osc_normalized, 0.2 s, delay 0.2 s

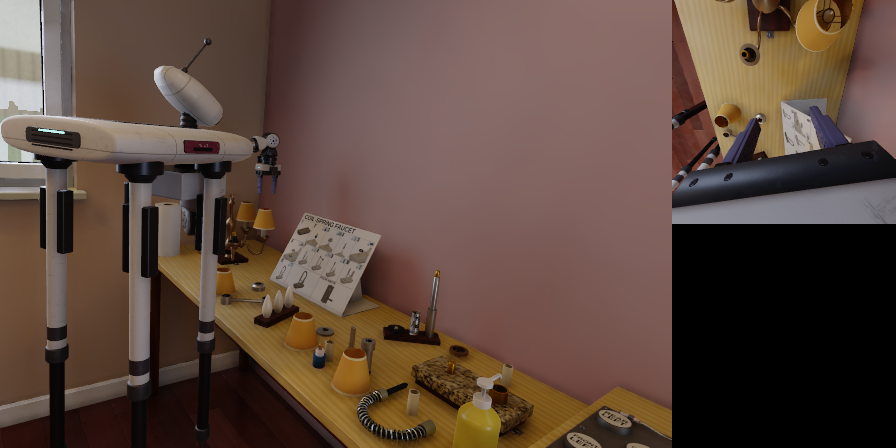R 751 73 381, 1 1 -100, 97 -26 0, 69. Base. Camera -920 -992 637, 90 39 -19, 41 -91 9

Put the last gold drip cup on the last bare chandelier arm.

[0.000, 0.000, 0.000, 0.000, 0.000, 0.000, -0.26, -0.073, -0.243, -0.103]
